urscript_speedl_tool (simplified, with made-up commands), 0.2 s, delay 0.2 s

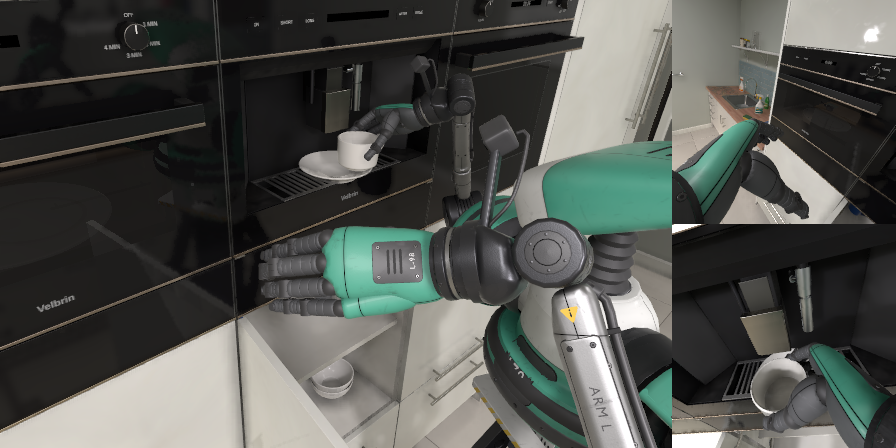R 62 362 995, -67 67 -32, -42 0 91, 79, tips 15 0 125, 21 96 127, 4 92 125, -12 92 122, -27 93 107. L 2 285 437, -36 61 70, 93 19 31, 96, tips 15 12 123, 21 -106 124, 4 -106 125, -13 -107 122, -28 -104 102. Camera 999, 2 48 88, 100 -4 0

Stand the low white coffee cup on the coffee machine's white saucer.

right: speedl(in_tool([0.005, 0.076, 0.046, -0.44, -0.01, 0.40]), a=5)
right: rq_move(85)
right: set_thumb([0.000, 0.000, 0.000])
right: set_index([0.000, 0.000, 0.000])
right: set_middle([0.000, 0.000, 0.000])
right: set_ring([0.000, 0.000, 0.000])
right: set_little([0.000, 0.000, 0.000])
left: speedl(in_tool([0.000, 0.000, 0.000, 0.00, 0.00, 0.00]), a=5)
left: rq_move(0)
left: set_thumb([0.000, 0.000, 0.000])
left: set_index([0.000, 0.000, 0.000])
left: set_middle([0.000, 0.000, 0.000])
left: set_ring([0.000, 0.000, 0.000])
left: set_little([0.000, 0.000, 0.000])
